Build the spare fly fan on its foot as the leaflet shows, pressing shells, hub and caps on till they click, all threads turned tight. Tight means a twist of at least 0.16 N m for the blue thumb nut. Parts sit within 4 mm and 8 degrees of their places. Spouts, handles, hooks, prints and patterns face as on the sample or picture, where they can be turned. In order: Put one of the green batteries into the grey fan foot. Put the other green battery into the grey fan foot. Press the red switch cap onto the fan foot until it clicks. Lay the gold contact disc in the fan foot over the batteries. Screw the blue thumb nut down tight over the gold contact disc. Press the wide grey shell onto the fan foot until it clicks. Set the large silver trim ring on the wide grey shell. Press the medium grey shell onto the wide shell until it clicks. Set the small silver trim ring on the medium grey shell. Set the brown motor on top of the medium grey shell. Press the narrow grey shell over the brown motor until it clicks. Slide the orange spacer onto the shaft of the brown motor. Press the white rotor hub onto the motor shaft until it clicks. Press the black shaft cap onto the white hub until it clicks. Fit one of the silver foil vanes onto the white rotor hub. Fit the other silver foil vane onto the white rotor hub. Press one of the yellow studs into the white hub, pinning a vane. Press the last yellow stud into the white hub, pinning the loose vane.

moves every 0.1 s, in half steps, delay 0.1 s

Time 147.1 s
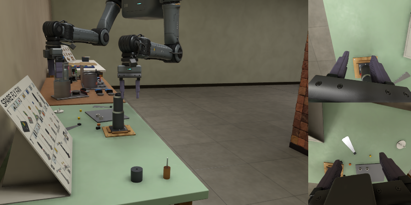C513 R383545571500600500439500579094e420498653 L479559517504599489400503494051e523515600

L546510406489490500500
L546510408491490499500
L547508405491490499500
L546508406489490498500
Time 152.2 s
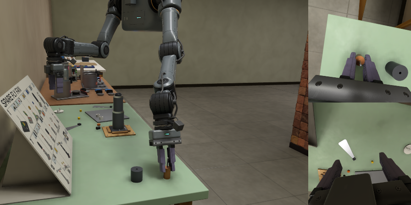C513 R383563571500600500439500579094e420516653 L513601448511594468405500470021e518513548

hold
L498494501
L498486501
L496476506
L491466516500502500500
L483458536500504500500e510542560
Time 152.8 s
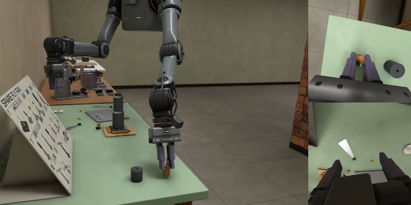C513 R383563571500600500439500579094e420516653 L512597449510594468405500470021e520517552

L473456556501506502500e509548573
L464458574501508502500e512544583
L459458584500508500500e514538584
L456458587500508500500e513532580
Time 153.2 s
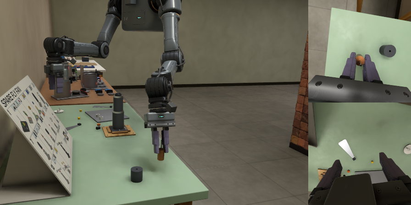C513 R383563571500600500439500579094e420516653 L507588460508594467403500474021e522525565

L455460590502510499500e514526576
L457460589502510499500
L454460588500510500500
L454460588500510500500
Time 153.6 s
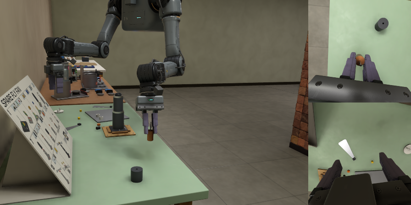C513 R383563571500600500439500579094e420516653 L496578482506594467402500482021e527531586

L454460588502510499500
L454458588502510499500
L454460588501510502500
L455460590501510502500
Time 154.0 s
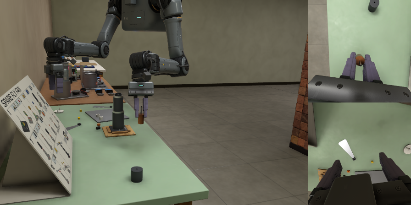C513 R383563571500600500439500579094e420516653 L487569501504594466401500489021e534531596

L455460590502510499500
L456460587502510499500e545488501
L454460586500510500500e544486491
L454462588500510500500e536488483
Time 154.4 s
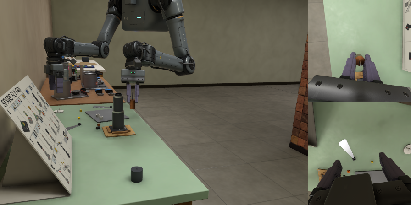C513 R383563571500600500439500579094e420516653 L477560521501594466400500496021e544529597

L455464590500510500500
L453470590500510500500
L453478590502510499500
L459488582502508499500
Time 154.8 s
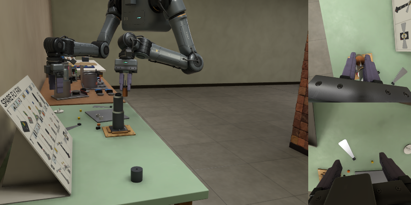C513 R383563571500600500439500579094e420516653 L467552541499594465400500504021e549526591

L464496572500506500500
L473500550500506500500
L483500529
L492502513
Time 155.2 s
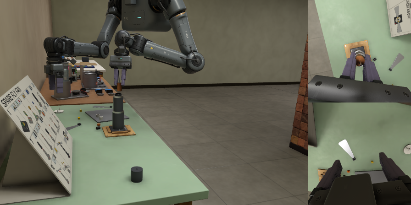C513 R383563571500600500439500579094e420516653 L461551554497594466400500508021e548526586

L498502505
hold
hold
L499502498
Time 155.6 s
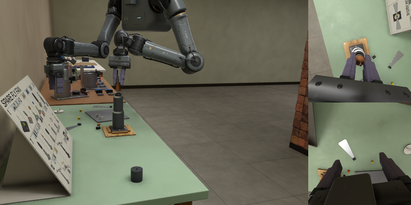C513 R383563571500600500439500579094e420516653 L460551555497594466400500509021e547526586

L499506498
L500510500
L500514500502500499500
L500516500
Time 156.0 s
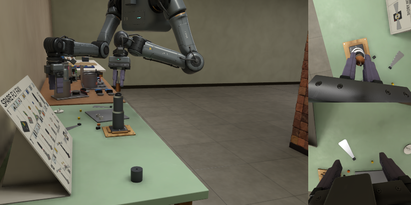C513 R383563571500600500439500579094e420516653 L460553555497594466400500509021e548526586

L500518500
L500518500
L500518500
L500516500
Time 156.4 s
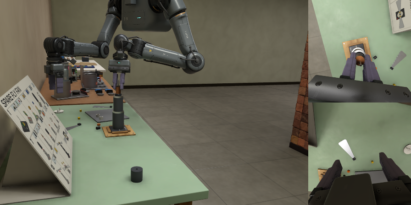C513 R383563571500600500439500579094e420516653 L460557555498594467400500508021e549525586

L500510500
hold
hold
L500500500500500500533
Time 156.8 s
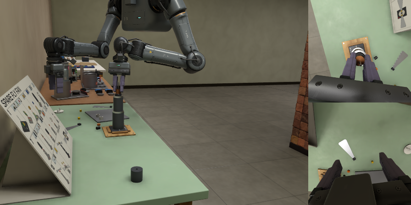C513 R383563571500600500439500579094e420516653 L460559555498594467400500509021e549525585

hold
hold
hold
hold
hold
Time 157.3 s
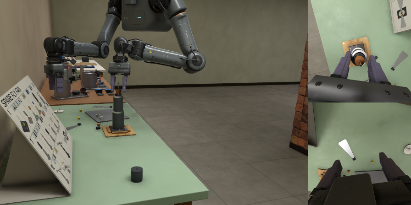C513 R383563571500600500439500579094e420516653 L460559555498594467400501509054e549525585

hold
L500494500
L500488500
L500476500
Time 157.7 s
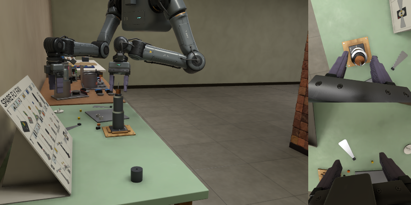C513 R383563571500600500439500579094e420516653 L460557555498594467400500508054e549525586

L500464500
L500454500
L499450498
L502452489
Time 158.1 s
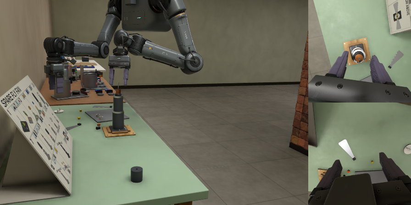C513 R383563571500600500439500579094e420516653 L460548555497594467400500509054e546527587

L506462475497498499500
L511478454496494499500
L517494433496494499500
L522512418495492498500e503496490
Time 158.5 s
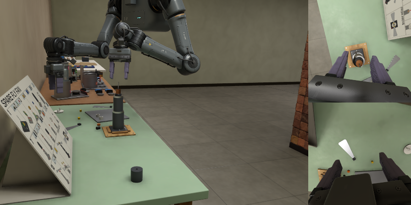C513 R383563571500600500439500579094e420516653 L462543545499594465400501505054e543528587

L523524409495490498500e506494487
L525534407493490498500e505496490
L523542409493490498500e504498492
L524546411494490500500e500498489
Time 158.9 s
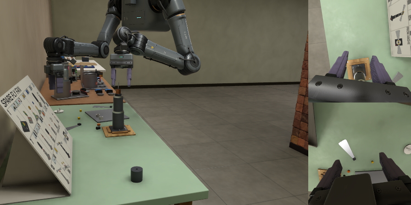C513 R383563571500600500439500579094e420516653 L468550526503592461400503498054e543527585

L523546409492492501500e499496485
L523546409491492499500
L523546409493490498500
L522546410494490500500
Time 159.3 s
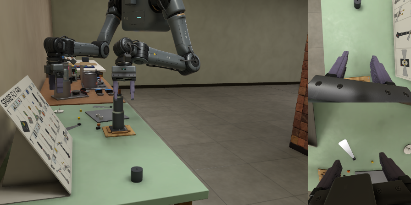C513 R383563571500600500439500579094e420516653 L473560505507590457401503490054e541527581

L522546410492492501500
L523548409491492499500
L523548409491490499500
L522546410492490501500
